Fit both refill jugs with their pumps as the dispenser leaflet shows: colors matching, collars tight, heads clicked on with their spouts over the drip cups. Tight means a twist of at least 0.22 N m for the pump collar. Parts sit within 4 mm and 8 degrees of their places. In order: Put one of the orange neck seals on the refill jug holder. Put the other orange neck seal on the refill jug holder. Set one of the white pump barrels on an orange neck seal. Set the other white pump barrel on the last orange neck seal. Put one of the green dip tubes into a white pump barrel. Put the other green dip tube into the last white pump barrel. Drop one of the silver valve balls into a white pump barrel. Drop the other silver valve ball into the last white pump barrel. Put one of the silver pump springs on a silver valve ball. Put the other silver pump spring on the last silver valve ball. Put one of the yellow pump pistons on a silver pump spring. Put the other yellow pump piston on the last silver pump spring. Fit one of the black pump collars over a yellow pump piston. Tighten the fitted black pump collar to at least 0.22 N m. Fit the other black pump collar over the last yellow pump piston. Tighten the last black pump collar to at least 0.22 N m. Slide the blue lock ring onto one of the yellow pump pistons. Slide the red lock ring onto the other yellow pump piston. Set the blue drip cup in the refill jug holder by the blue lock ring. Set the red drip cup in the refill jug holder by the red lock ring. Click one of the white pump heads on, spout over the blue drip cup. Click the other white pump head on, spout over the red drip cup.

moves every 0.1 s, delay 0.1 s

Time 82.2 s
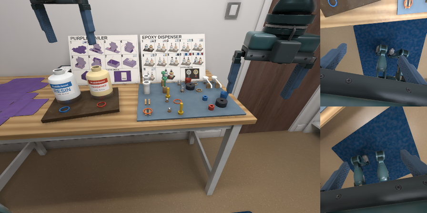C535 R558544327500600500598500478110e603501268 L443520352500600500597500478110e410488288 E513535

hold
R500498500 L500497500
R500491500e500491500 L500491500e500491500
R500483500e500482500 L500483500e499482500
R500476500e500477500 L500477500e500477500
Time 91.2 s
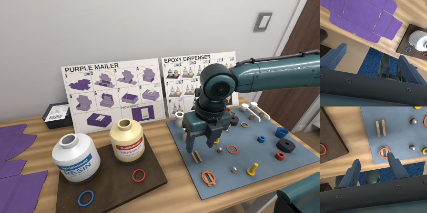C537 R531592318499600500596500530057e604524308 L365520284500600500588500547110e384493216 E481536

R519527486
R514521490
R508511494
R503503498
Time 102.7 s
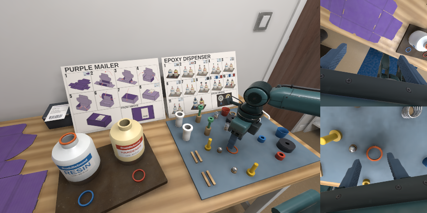C537 R572611341500600500577500564056e622542287 L365520284500600500588500547110e384493216 E481536

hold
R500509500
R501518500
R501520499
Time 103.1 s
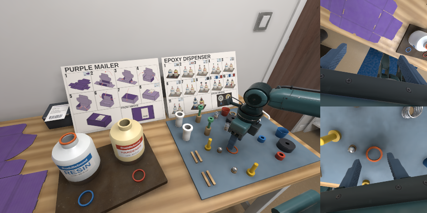C537 R572613341500600501577500564056e622542287 L365520284500600500588500547110e384493217 E481536

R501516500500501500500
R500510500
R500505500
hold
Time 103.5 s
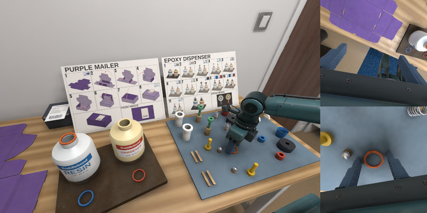C537 R572620341500600500577500564056e621543289 L365520284500600500588500547110e384493216 E481536

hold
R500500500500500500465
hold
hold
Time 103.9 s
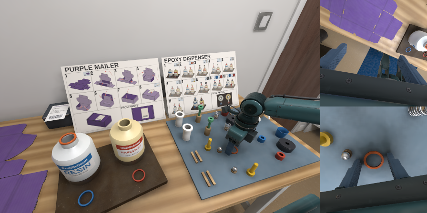C537 R572620341500600500577500564052e621543289 L365520284500600500588500547110e384493216 E481536

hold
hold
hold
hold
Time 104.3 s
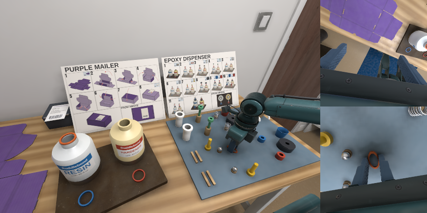C537 R572620341500600500577500564022e621543289 L365520284500600500588500547110e384493216 E481536

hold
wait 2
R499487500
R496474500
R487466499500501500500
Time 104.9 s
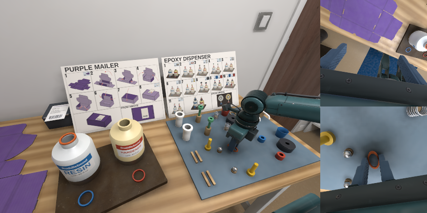C537 R572616341500600500577500564023e621543288 L365520284500600500588500547110e384493216 E481536

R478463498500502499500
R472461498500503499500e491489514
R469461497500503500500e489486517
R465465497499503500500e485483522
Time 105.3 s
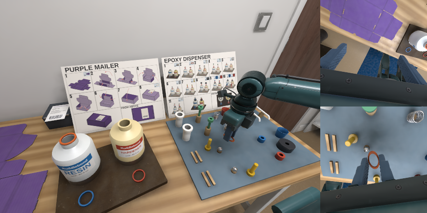C537 R562600340500600501579499561023e620540291 L365520284500600500588500547110e384493216 E481536

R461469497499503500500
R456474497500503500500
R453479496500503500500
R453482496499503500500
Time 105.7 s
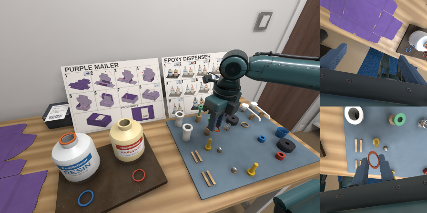C537 R541586338501600501582499557023e608531306 L365520284500600500588500547110e384493217 E481536

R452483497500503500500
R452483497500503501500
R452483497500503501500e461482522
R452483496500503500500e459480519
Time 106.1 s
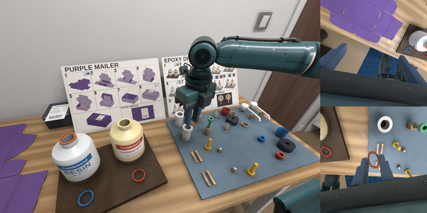C537 R523579337500600500585500553023e596526314 L365520284500600500588500547110e384493216 E481536

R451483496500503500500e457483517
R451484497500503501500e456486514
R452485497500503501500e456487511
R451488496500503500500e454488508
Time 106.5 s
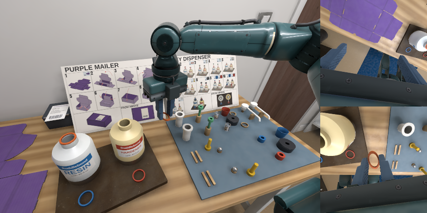C537 R501572336500600500587500549023e577518322 L365520284500600500588500547110e384493216 E481536

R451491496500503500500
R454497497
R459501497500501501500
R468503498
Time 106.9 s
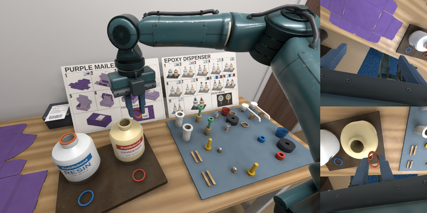C537 R478569334501600500589500546023e552515325 L365520284500600500588500547110e384493216 E481536

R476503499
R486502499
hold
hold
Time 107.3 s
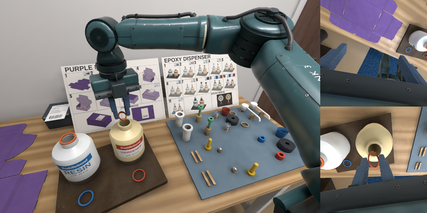C537 R472570334500600500589500545023e546515325 L365520284500600500588500547110e384493216 E481536

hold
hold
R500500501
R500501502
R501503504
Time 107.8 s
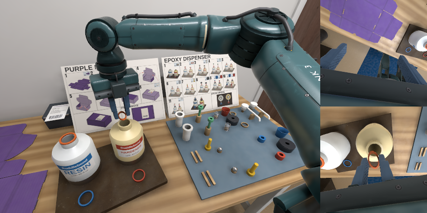C537 R472570334500600500589500545023e546516325 L365520284500600500588500547110e384493217 E481536

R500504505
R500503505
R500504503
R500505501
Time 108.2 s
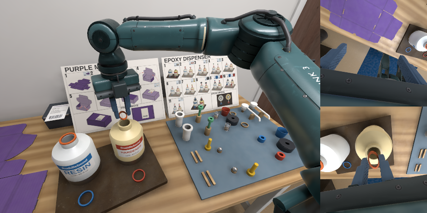C537 R472571336500600500589500546023e546516325 L365520284500600500588500547110e384493216 E481536

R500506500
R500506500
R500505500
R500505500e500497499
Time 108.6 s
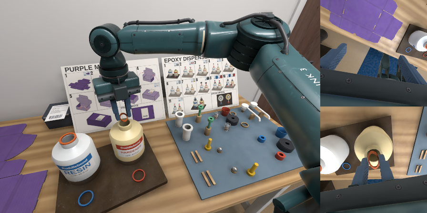C537 R472574336500600500589500546023e546518326 L365520284500600500588500547110e384493216 E481536

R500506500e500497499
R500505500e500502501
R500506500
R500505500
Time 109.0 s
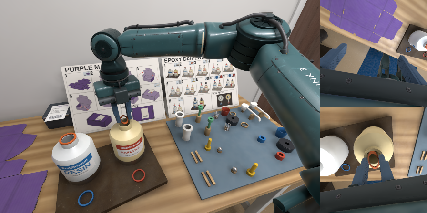C537 R472576336500600500589500546023e546518326 L365520284500600500588500547110e384493216 E481536

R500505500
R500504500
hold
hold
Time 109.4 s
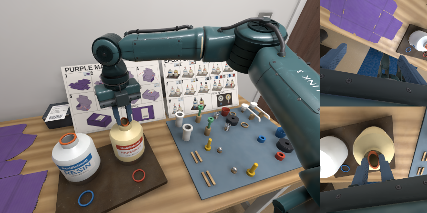C537 R472578336500600500589500546023e546519326 L365520284500600500588500547110e384493216 E481536

R500500500500500500530
hold
hold
hold
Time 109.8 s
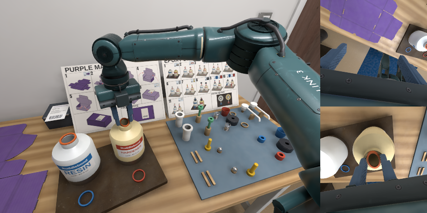C537 R472579336500600500589500545038e546519326 L365520284500600500588500547110e384493216 E481536

hold
hold
hold
R504493501
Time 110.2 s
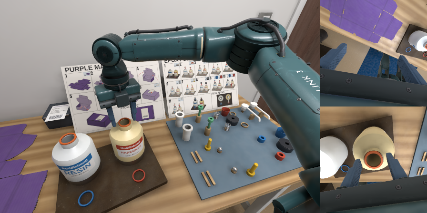C537 R472579336500600500589500545053e546519326 L365520284500600500588500547110e384493216 E481536

R509483502500501500500
R522484507500502500500
R537493512500503500500
R547503516500504500500e543501498
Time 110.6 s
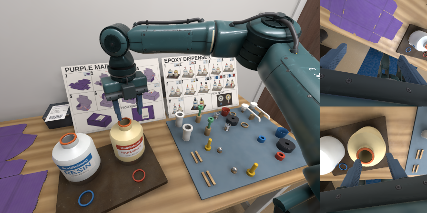C537 R481573339500600500590500543053e555518326 L365520284500600500588500547110e384493216 E481536

R550508517500505500503e545504496
R549514516500505500500e543509495
R547521515500504499500e540512494
R545525515500504499500e536514493
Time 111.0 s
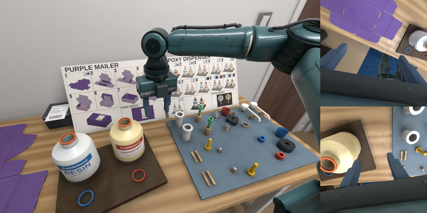C537 R503579346500600500593500537056e574521324 L365520284500600500588500547110e384493216 E481536

R543527515500504500500e535515491
R541527513500504500500
R537525512500504500500
R530522510500503500500
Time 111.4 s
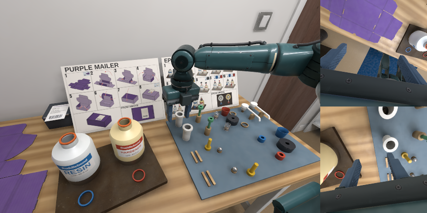C537 R521591352500600500595500531056e588527320 L365520284500600500588500547110e384493216 E481536

R523517508
R514510505
R506504502
hold
